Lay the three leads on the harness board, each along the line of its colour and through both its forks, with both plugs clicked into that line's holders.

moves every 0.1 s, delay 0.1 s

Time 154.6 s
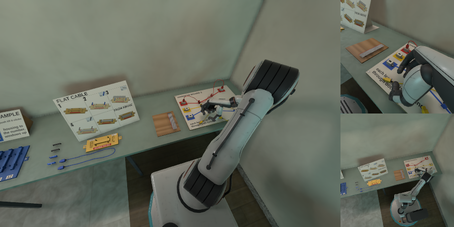C552 R564679381459585468437499578015t524541655i524593656m509562605r486557594l470556585e567558320

R502501498497500502500
hold
hold
hold
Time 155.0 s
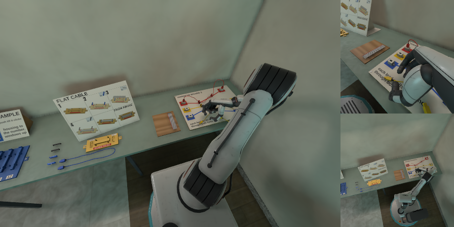C552 R565679380457584465437500578015t524541655i524593656m509562605r486557594l470556585e568559320

hold
hold
hold
hold
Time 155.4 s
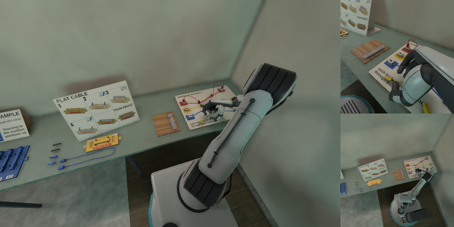C552 R565679380457584465437500578015t524541655i524593656m509562605r486557594l470556585e568559320

hold
hold
hold
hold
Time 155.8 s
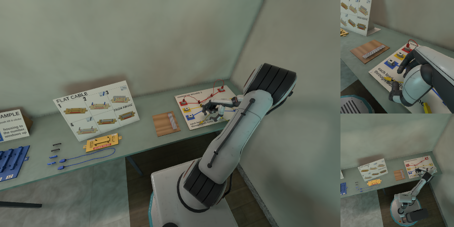C552 R565679380458584465437500578015t524541655i524593656m509562605r486557594l470556585e568559320

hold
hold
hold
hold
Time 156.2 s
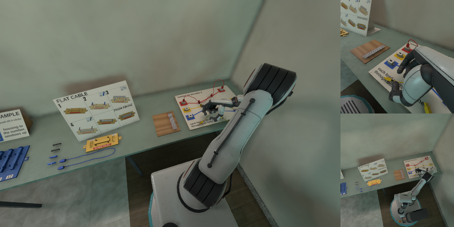C552 R565679380457584465437500578015t524541655i524593656m509562605r486557594l470556585e568559320

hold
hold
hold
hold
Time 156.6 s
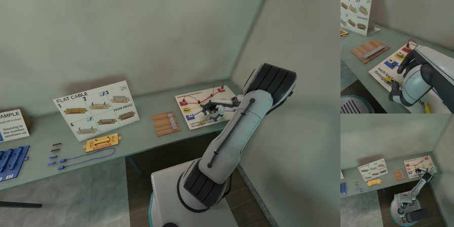C552 R565679380457584465437500578015t524541655i524593656m509562605r486557594l470556585e568559320

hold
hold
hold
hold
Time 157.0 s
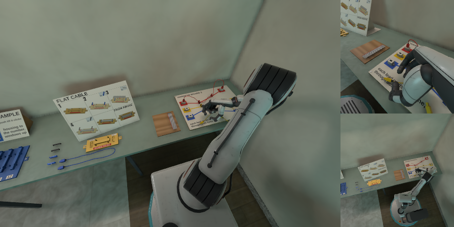C552 R565679380457584465437500578015t524541655i524593656m509562605r486557594l470556585e568559320

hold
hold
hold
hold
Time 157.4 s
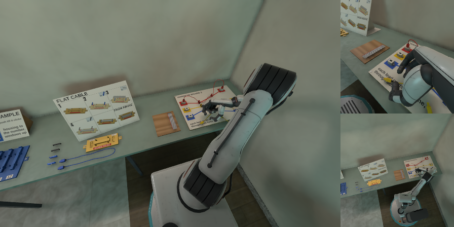C552 R565679380457584465437500578015t524541655i524593656m509562605r486557594l470556585e568559320

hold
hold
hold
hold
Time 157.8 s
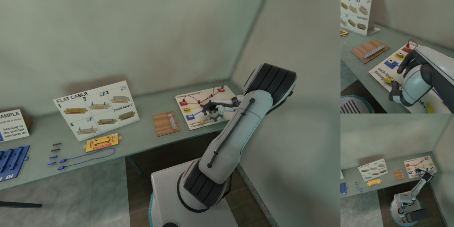C552 R565679380457584465437500578015t524541655i524593656m509562605r486557594l470556585e568559320

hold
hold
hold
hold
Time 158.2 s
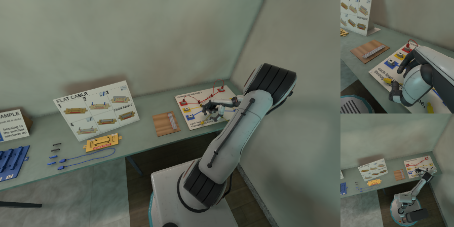C552 R565679380458584465437500578015t524541655i524593656m509562605r486557594l470556585e568559320

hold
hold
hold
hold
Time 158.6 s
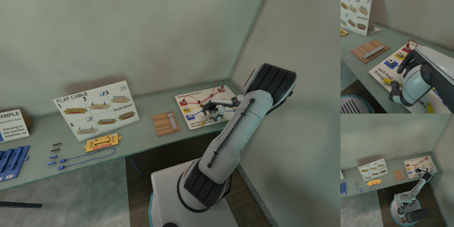C552 R565679380457584465437500578015t524541655i524593656m509562605r486557594l470556585e568559320

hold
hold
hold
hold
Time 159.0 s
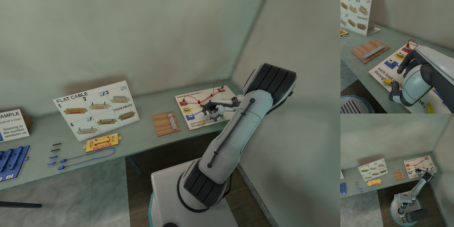C552 R565679380457584465437500578015t524541655i524593656m509562605r486557594l470556585e568559320

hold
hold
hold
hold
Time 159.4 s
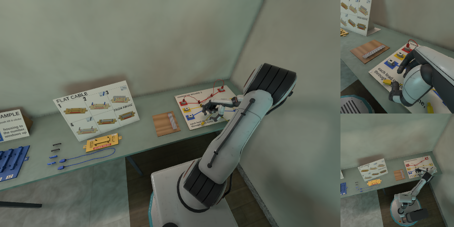C552 R565679380457584465437500578015t524541655i524593656m509562605r486557594l470556585e568559320

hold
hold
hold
R493513496500492500500
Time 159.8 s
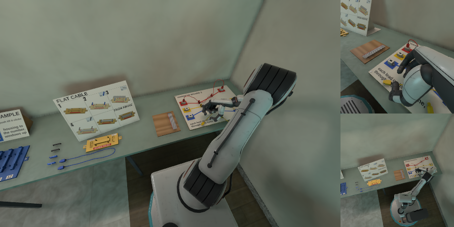C552 R565679380457584465437500578015t524541655i524593656m509562605r486557594l470556585e568559320

R487525492500485500500t501504498i501496498m500500499r500501499l500500499
R484528490500482499500t500502500i500498500m500500501r500501500l500500501
R485524490501483499500t500505498i501495498m500500499r500500499l500500499
R491519494501489500500t501510496i502490496m500500496r500500496l500500497
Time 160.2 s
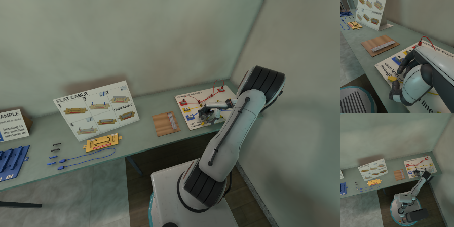C552 R560689376466584457422500562012t525543654i525591656m509562605r486557593l470556585e568564326

R497514497499496501500t500500499i500499500m499500500r499500500l501500500
R499507499t500496502i499504502m500500502r500500502l500500501
Rr500500503
Rl500500501
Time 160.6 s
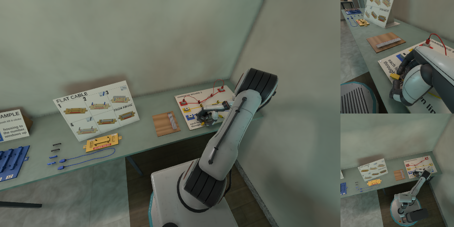C552 R558693375468583455418500557009t525545653i525589656m509561605r486557593l470556584e568569330

R500501499
Rt499499501
Ri500500501
R500502500t499498501
R500504500
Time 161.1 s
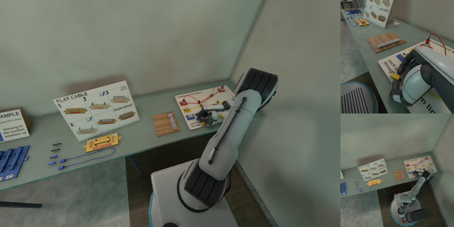C552 R558693375469584455418500557011t525543655i525590656m509562605r486557594l470556585e568568330

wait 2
R500504499t499502500i500498500
Rt499504500i500495500
hold
Rt499504500i500496500
Ri500496501
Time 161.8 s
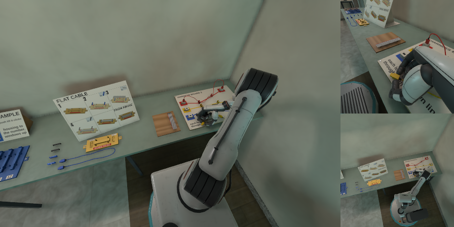C552 R559693375469584455418500557007t526546654i525586656m509562605r486557594l470556585e568568330

Ri500496501
Rt498503501i500496501
Rt499499500i500500501
Rt500508496i502492496m500500498r500500498l501500498
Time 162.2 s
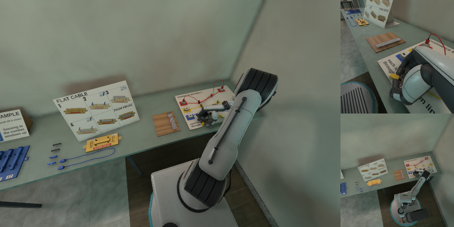C552 R559693376469584455418500557003t526548655i525583657m509562605r486557594l470556585e568568330

Rt501518491i503483490m500500495r500500496l501500496
Rt502525488i504477486r500500496
Rt502523489i504479487m500500495r500500496l501501496
Rt502524488i505477487m500500495r500500496l501501496
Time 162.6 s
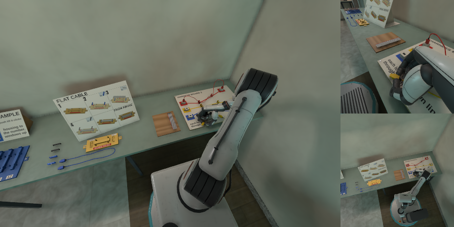C552 R559693375469584455418500557001t526550653i527581655m509562600r486557590l470556581e568569330

Rr500500496
Rm500500496r500501496l500501497
Rm500500496r500501496l500501497
hold
